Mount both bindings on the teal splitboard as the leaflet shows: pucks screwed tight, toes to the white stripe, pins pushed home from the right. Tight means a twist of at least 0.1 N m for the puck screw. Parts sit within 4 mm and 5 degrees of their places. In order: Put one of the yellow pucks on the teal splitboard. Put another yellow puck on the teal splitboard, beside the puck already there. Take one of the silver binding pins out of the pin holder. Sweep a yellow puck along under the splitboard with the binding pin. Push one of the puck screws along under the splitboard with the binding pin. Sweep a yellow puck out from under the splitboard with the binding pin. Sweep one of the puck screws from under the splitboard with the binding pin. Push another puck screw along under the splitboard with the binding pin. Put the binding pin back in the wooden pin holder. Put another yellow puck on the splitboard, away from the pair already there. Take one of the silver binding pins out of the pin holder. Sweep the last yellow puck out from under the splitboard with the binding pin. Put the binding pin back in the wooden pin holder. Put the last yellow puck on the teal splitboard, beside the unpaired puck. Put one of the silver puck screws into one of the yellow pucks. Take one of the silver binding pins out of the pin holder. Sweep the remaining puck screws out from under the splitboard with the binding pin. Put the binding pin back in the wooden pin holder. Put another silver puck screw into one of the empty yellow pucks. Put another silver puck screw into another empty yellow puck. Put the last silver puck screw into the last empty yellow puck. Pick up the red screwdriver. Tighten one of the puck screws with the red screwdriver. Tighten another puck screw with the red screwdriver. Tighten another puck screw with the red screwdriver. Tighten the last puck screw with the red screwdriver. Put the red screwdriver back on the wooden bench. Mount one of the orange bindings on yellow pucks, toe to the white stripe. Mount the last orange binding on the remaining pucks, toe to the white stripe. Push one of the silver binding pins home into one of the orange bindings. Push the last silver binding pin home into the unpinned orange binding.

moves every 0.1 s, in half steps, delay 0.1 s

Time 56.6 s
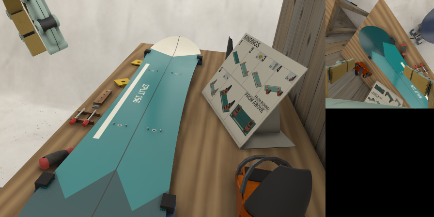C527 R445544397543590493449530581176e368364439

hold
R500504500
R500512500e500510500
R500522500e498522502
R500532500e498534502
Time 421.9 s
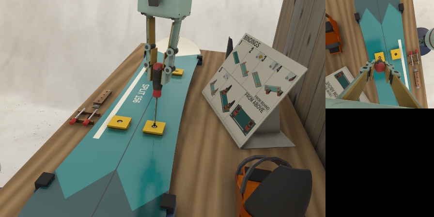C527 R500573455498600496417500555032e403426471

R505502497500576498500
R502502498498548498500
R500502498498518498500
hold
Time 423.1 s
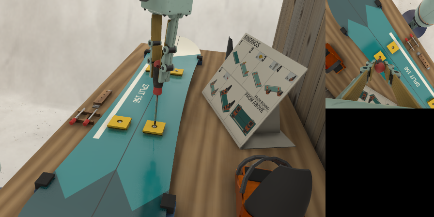C527 R501571454498600497436501577032e402426470

R495500503500418502500
R496500501500418502500
R496500499500418500500
R496500499500418500500
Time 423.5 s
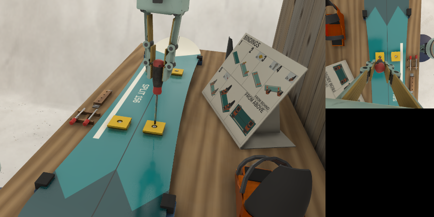C527 R500571455500600497404501526032e400425471

R496498499500418500500
R496498499500420500500
R496498499500422500500
R496500499500422500500
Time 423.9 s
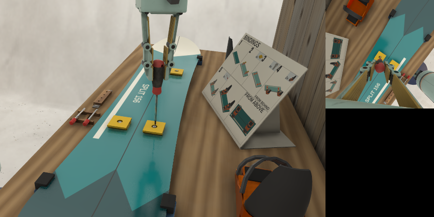C527 R499571455502600497406501466032e398424471

R496500497500420500500
R497500495500420500500
R497498495500422500500
R498500498500422500500
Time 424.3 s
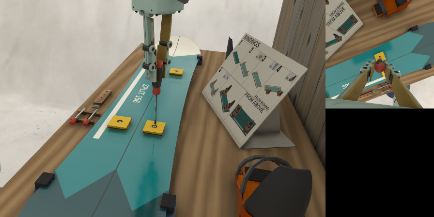C527 R498571454503600499441501419032e397423470

R498500498498422500500
R501500496498422500500
R501498496500420500500
R501500494500420500500
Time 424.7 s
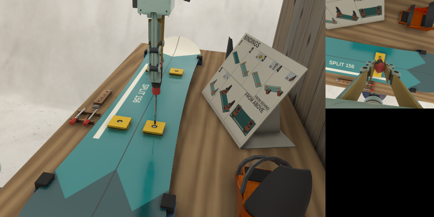C527 R498571453504600500495500400032e396423469

R501500494500422500500
R501500496500422500500
R502500498500422500500
R502500498500420500500
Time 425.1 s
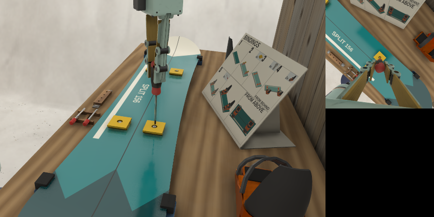C527 R498571452503600502552500414032e397423468

R503500496498420500500
R503500496498418500500
R504498499500418500500
R504498499500418500500
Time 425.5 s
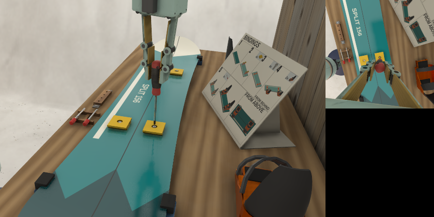C527 R499571452501600503591500459032e399424467

R504500499500418500500
R504502501500418500500
R506500503500418500500
R506500503500420500500
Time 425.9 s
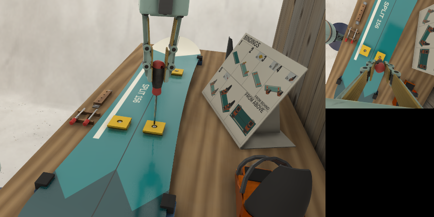C527 R500571452499600503598500519032e401425467

R502508500500446500500
R500518500500484500500
R498514500500530498500
R496506499500564498500
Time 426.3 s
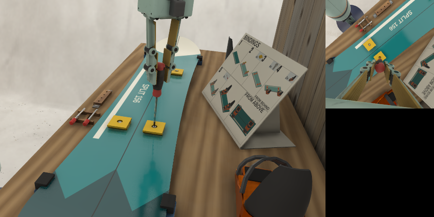C527 R500573452497600503584501554032e403427467

R496502497500580498500
R498502500500584500500
R498502502500584500500
R496502501500584500500
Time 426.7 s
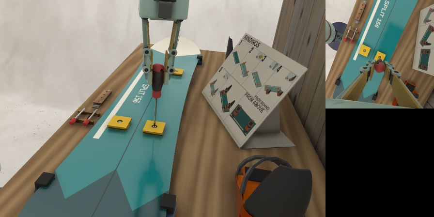C527 R499573452500600503600500504032e401426467

R496502501502582498500
R498502502502582500500
R498502502502582500500
R497502504500580500500
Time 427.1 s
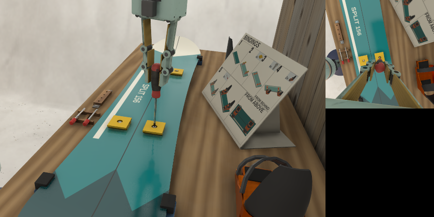C527 R499573452502600503584500445032e399425467

R497502504500580500500
R499502504500578500500
R499502504502576500500
R499502504502576498500
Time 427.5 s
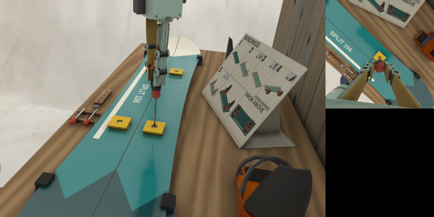C527 R498573453503600501538500408032e398424468

R499502504502578498500
R500502502502578500500
R502502502502576500500
R501502504502576500500
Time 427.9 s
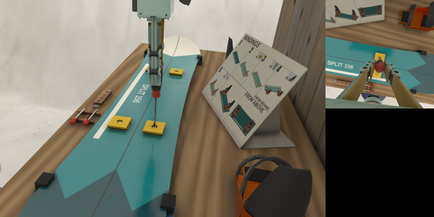C527 R498573453504600499474500403032e398423469

R501502504502578500500
R501502504502578500500
R504502503504578501500
R504502503502578498500
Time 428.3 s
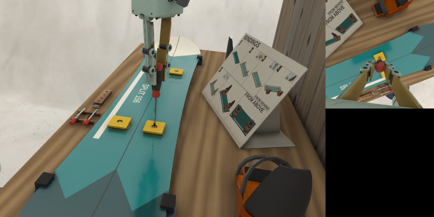C527 R498573454503600497431500428032e398424470

R504502503502580498500
R504502503502580498500
R504502501502580498500
R504502499502580498500
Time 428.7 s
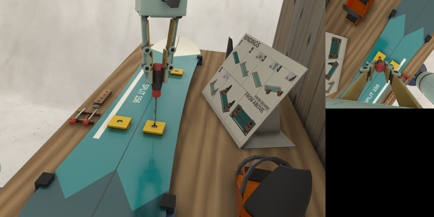C527 R499573455501600496402500479032e400425471

R504502499502582498500
R506502499502582498500
R504502499500582498500
R505502497500582498500
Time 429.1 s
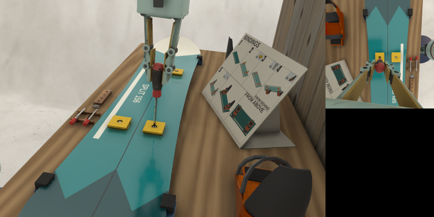C527 R500573455499600496408500539032e402426470

R503502496500584498500
R503502494500584498500
R503502496500566498500
R502502498500532498500
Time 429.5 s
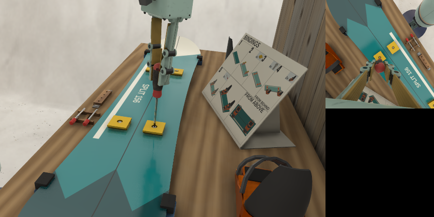C527 R501573454497600498448500585032e404427470

hold
hold
hold
R500492500500486500500
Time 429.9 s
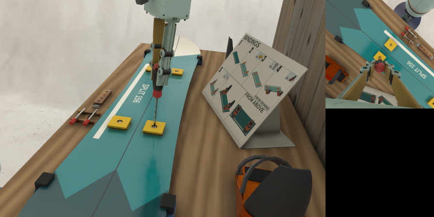C527 R501573454497600498461500592032e404427469

R500484502500468500500
R500484502500444500500
R497494504500424500500
R497500504500416500500
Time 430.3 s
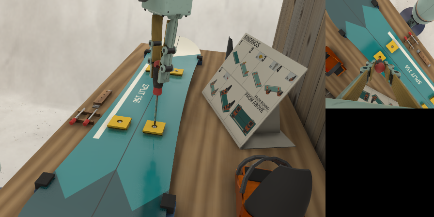C527 R501571454498600498435500576032e402426470

R496498501500418500500
R496498501500420500500
R496500501500418500500
R496500501500418500500
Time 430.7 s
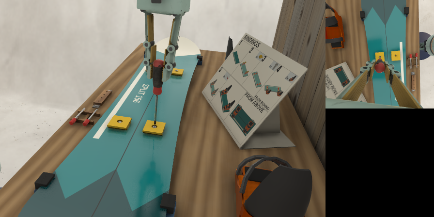C527 R500571455499600497405500532032e401425470

R496500499500418500500
R496500497500420500500
R496498497500422500500
R496498497500422500500
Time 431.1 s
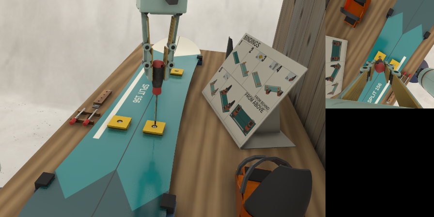C527 R499571454502600497406501465032e398424470

R496498497500420500500
R496500497500420500500
R496500497500422500500
R498500498498422500500
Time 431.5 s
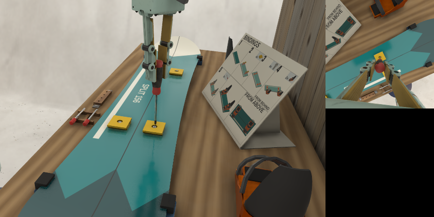C527 R498571454503600499436501423032e397423470

R499500496498422500500
R499500496500420500500
R501500496500420500500
R501500496500422500500
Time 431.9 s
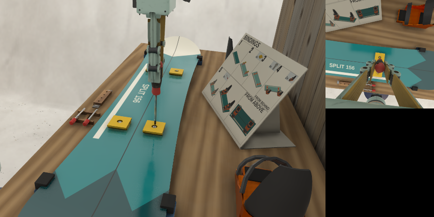C527 R498571453504600500490500401032e397423469

R501500496500422500500
R501500494500422500500
R503498496500420500500
R502498498500420500500
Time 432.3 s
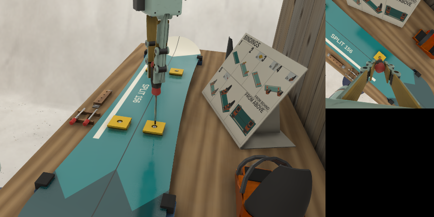C527 R498571452503600502547500412032e397423468

R502500498498420500500
R505500497498420500500
R504500499500418500500
R504500499500418500500
